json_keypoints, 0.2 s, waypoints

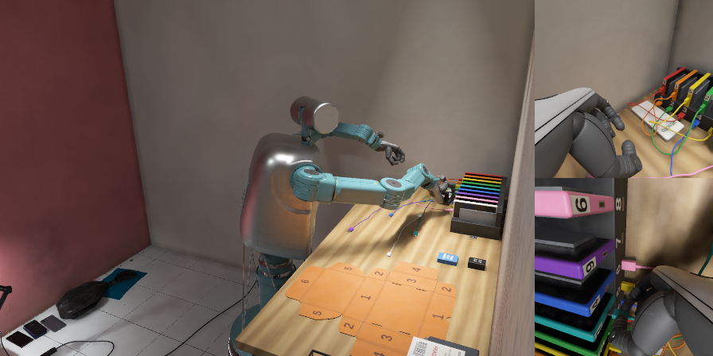R 773 66 82, 94 34 -5, -6 0 -100, 2, tips 18 34 106, 18 58 108, 7 45 66. L 594 250 159, 38 -49 -79, -79 -61 0, 10, tips 18 -29 106, 17 -65 108, 7 -44 74. Base. Camera -28 -1631 804, 1 94 -34, 100 -2 -5
{"right": {"points": [660.4, 25.0, 88.6, 773.7, 65.8, 93.3, 772.5, 65.8, 71.4], "thumb": [18.0, 34.3, 106.3], "index": [18.3, 57.9, 108.2], "middle": [6.5, 44.5, 65.6]}, "left": {"points": [548.4, 309.2, 253.1, 581.8, 241.4, 158.7, 605.5, 259.5, 158.8], "thumb": [17.7, -29.5, 106.3], "index": [17.5, -65.0, 107.7], "middle": [6.6, -43.9, 73.8]}, "base": [0.0, 0.0, 0.000]}

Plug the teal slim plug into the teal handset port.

{"right": {"points": [663.5, 23.3, 88.6, 776.8, 64.0, 92.4, 775.7, 64.0, 72.4], "thumb": [18.3, 37.3, 105.2], "index": [19.3, 54.6, 106.0], "middle": [6.6, 44.5, 64.9]}, "left": {"points": [548.5, 309.4, 252.9, 581.7, 241.5, 158.6, 605.8, 259.8, 158.7], "thumb": [17.7, -29.4, 106.3], "index": [18.0, -64.8, 107.7], "middle": [6.6, -43.3, 73.9]}, "base": [0.0, 0.1, 0.000]}
